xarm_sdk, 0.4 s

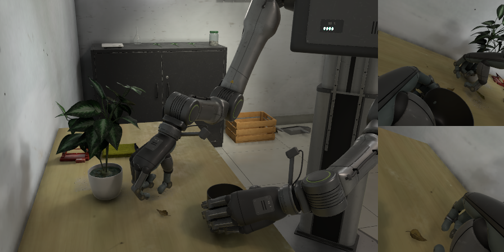R 701 -339 764, 3 -1 -100, 97 -23 3, 15, tips 20 33 128, 20 79 129, 7 52 89, -12 48 79, -25 46 71. L 656 -156 781, -43 -73 -53, -86 51 0, 85, tips 18 1 148, 25 -103 149, 5 -100 149, -15 -98 145, -32 -105 130. Camera 1338 160 1246, -80 -49 -33, -53 85 1
right.set_servo_cartesian([700.9, -338.8, 763.8, 178.1, 0.2, 76.5])
right.set_gripper_position(108)
right.move_thumb(20.3, 33.0, 127.9)
right.move_index(20.4, 79.2, 129.4)
right.move_middle(7.3, 51.5, 88.8)
right.move_ring(-11.7, 47.6, 78.8)
right.move_little(-25.5, 46.4, 71.0)
left.set_servo_cartesian([656.2, -156.4, 781.5, -179.9, -58.0, -120.6])
left.set_gripper_position(629)
left.move_thumb(18.0, 1.1, 148.1)
left.move_index(25.2, -102.8, 149.2)
left.move_middle(4.9, -99.7, 149.4)
left.move_ring(-14.6, -98.5, 144.5)
left.move_little(-32.3, -105.4, 130.2)

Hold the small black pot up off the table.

right.set_servo_cartesian([700.5, -339.1, 763.5, 177.9, 0.2, 76.4])
right.set_gripper_position(109)
right.move_thumb(20.0, 32.2, 127.7)
right.move_index(20.0, 79.3, 129.4)
right.move_middle(6.7, 51.6, 88.2)
right.move_ring(-11.8, 47.7, 79.1)
right.move_little(-25.0, 46.4, 71.5)
left.set_servo_cartesian([690.0, -156.3, 808.8, -179.9, -58.0, -120.6])
left.set_gripper_position(481)
left.move_thumb(18.2, -14.3, 148.0)
left.move_index(25.1, -96.0, 149.2)
left.move_middle(4.9, -98.0, 148.4)
left.move_ring(-14.7, -96.6, 144.5)
left.move_little(-32.6, -107.7, 129.9)
